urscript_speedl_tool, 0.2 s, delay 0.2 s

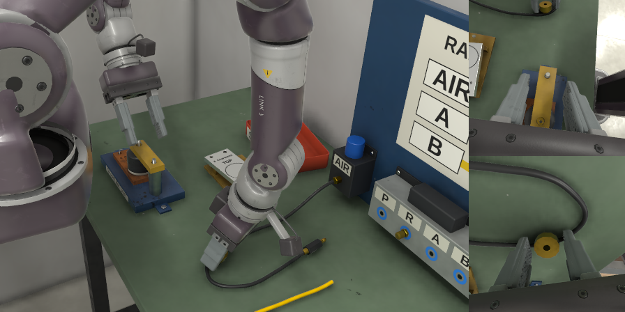R -2 623 667, -32 93 21, -54 0 -84, 43. L -137 521 849, 32 77 -54, -86 1 -50, 45. Base. Camera 1424, 2 55 83, 100 -3 0

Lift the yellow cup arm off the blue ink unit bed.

speedl(in_tool([0.000, 0.000, 0.000, -0.01, -0.01, 0.01]), a=5) # right
rq_move(140) # right
speedl(in_tool([0.000, 0.000, 0.000, 0.00, 0.00, 0.00]), a=5) # left
rq_move(132) # left
set_base([0.000, 0.000, 0.00])
